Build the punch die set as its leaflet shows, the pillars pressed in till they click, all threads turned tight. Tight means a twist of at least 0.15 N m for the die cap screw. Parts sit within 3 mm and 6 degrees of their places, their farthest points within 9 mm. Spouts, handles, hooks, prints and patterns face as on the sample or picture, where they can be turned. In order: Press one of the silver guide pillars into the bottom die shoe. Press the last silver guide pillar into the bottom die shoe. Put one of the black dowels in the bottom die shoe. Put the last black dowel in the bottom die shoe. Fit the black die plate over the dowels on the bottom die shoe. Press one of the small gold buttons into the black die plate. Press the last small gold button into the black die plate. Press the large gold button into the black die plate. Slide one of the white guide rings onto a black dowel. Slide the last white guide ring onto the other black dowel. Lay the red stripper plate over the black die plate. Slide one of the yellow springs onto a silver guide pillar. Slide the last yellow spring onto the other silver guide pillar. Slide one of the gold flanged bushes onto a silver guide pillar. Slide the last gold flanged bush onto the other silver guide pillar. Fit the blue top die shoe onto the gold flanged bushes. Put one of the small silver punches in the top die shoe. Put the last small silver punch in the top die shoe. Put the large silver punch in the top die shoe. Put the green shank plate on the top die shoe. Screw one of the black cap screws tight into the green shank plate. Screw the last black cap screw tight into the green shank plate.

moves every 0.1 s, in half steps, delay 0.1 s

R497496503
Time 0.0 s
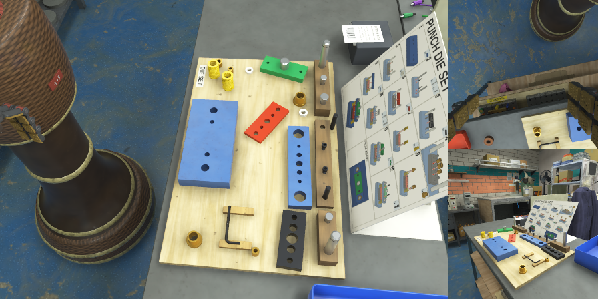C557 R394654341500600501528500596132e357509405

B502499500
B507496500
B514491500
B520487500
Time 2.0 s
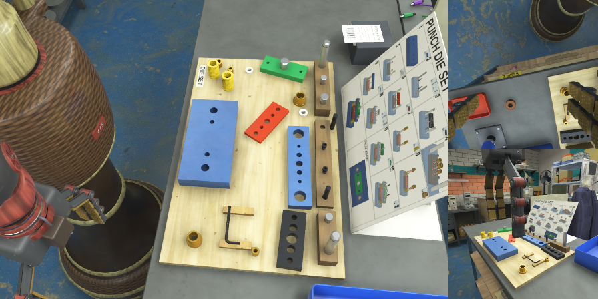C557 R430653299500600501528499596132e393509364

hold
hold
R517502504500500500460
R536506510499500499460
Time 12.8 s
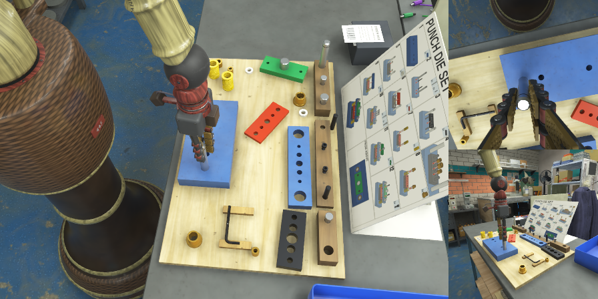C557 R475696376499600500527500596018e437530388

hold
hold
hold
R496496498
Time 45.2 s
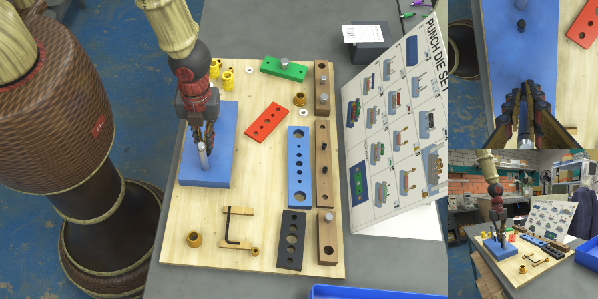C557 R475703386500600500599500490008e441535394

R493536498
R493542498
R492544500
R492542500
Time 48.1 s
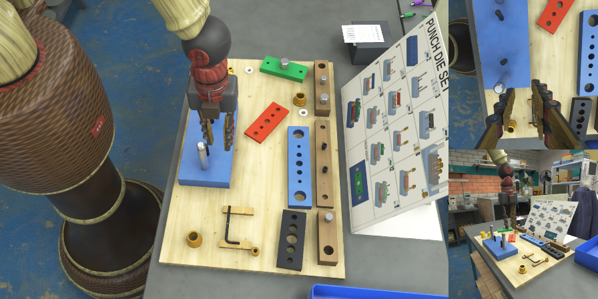C557 R491683370500600500599500488035e435526388

R572540416499504499500
R570540417
R569542418499504499500
R572544416499504499500
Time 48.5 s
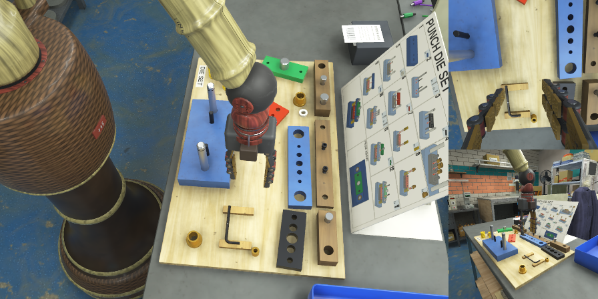C557 R506692352499600501599501485065e446540377

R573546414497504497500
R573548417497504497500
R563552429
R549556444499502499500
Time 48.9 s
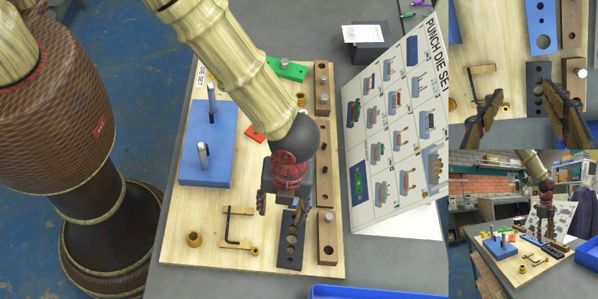C557 R522703335499600501598501483065e455558367

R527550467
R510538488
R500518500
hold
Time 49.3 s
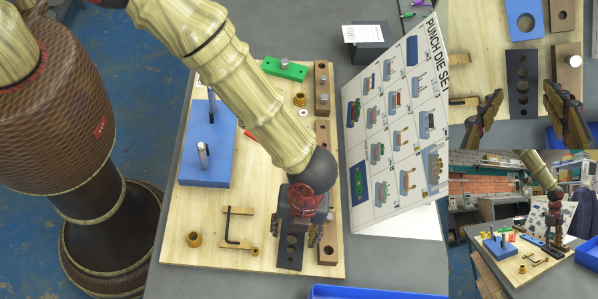C557 R526712330499600500598501482065e458567364

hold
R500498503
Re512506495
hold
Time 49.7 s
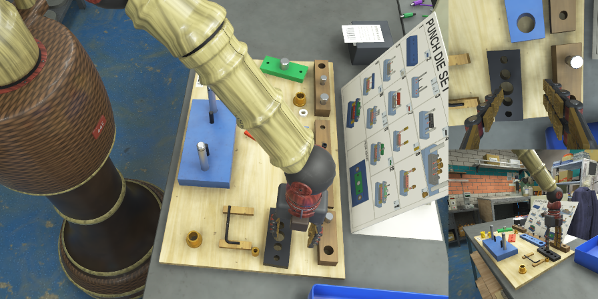C557 R526712330499600500598500482065e459567364

R496490501
R491478502
R477476505499500499511
R459488508
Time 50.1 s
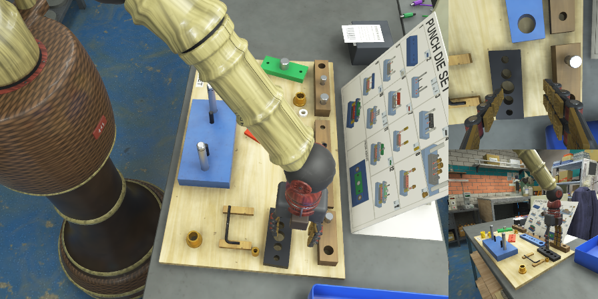C557 R524709331500600500598500482065e457563364

R457504509500498500500
R474516504
R491518502
hold
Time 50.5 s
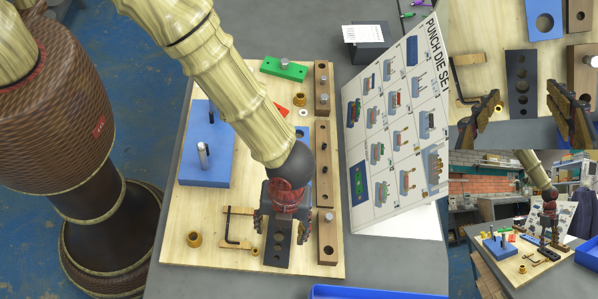C557 R518712332500600500599500483076e456563364

hold
R496494501
hold
hold
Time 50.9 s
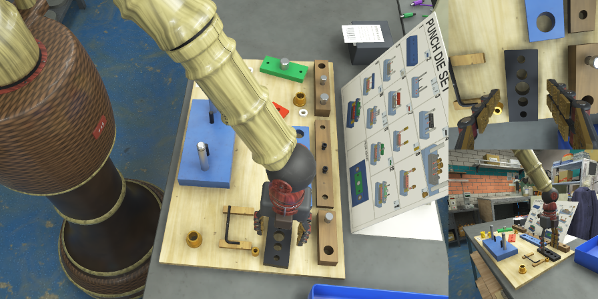C557 R518712332500600500599500483076e456562364

hold
R500496503
R498496504
hold
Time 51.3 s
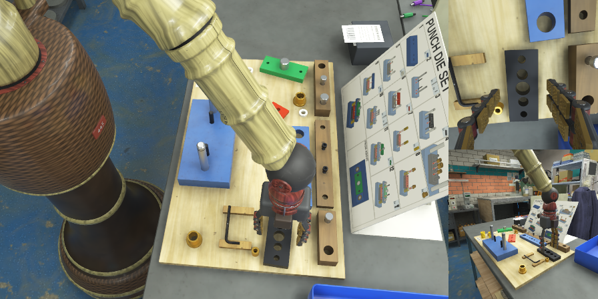C557 R518712332500600500599500483076e456562364

hold
hold
R499508501
R499520501
R496526501
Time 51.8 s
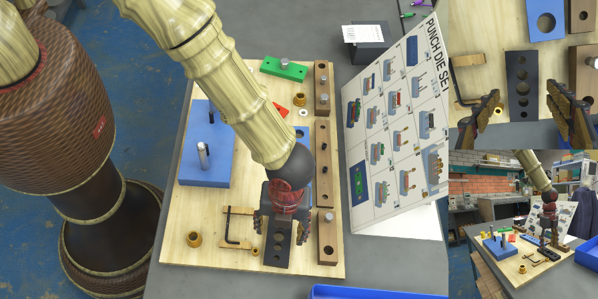C557 R518714332500600500599500483076e457564364

R497524500500500500468
R497518500
R499508501
R497502503
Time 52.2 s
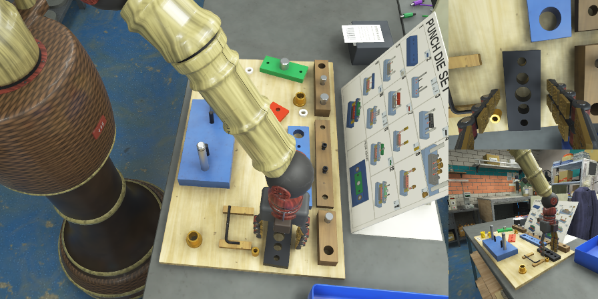C557 R518719332500600500599500483074e458568363

hold
hold
hold
hold
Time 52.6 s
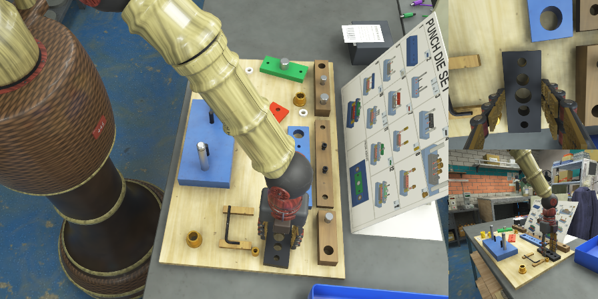C557 R518719332500600500599500483056e458568363

hold
hold
R499494501
R499484501
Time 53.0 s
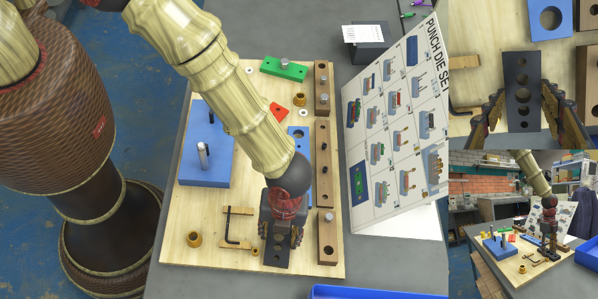C557 R518719332500600500599500483055e458568363

R499468501
R499440501
R495418507
R479410533
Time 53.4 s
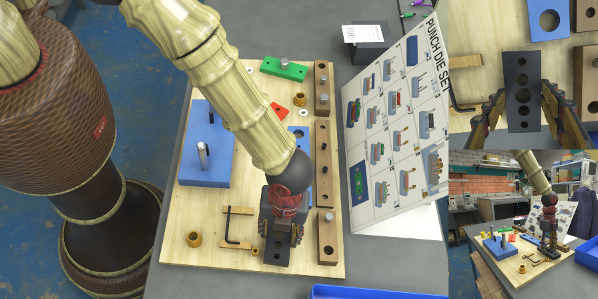C557 R518713332500600500599500483055e455560365

R460416560
R448430583500498500500
R445442594501496501500
R442450599501496501500
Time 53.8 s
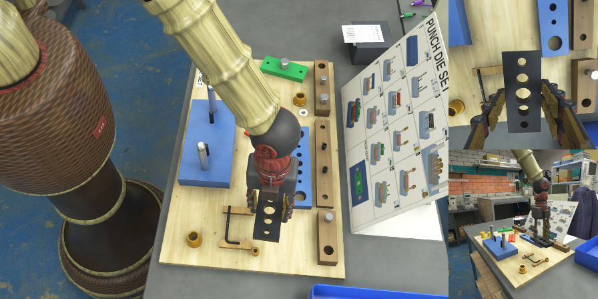C557 R510698346501600499599499484055e448543375

R442452596501496501500
R439452593
R439450593501498501500
R440450595501496501500
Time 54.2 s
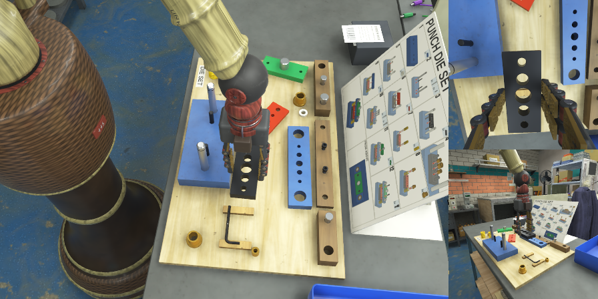C557 R497689366500600499599499486055e439530387

R439452596
R439464596501498501500
R439478596503496500500
R444508587
